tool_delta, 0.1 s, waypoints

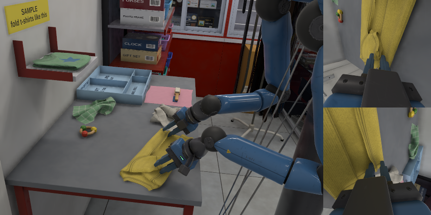R 68 596 1023, -65 71 29, -65 -71 29, 20. L 39 590 777, -65 71 29, 65 71 -29, 20. Base. Camera 1443, 3 43 90, 100 -7 0

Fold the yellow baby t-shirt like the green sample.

R500500496501500500500 L500501496498500500500 B500500500
